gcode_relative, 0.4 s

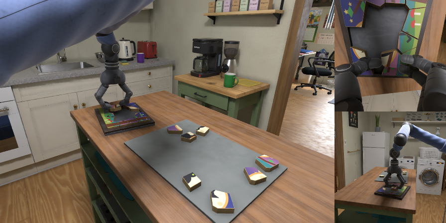R 650 256 50, -2 1 -100, -97 24 2, 41, tips 0 -31 159, 15 32 160, -15 32 160. Base. Camera 259 -584 403, 60 70 -39, 76 -65 0

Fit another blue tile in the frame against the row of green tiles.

G91 G1 X-2.6 Y-0.9 Z-3.9 A0.0 B0.0 C0.0 S36.8
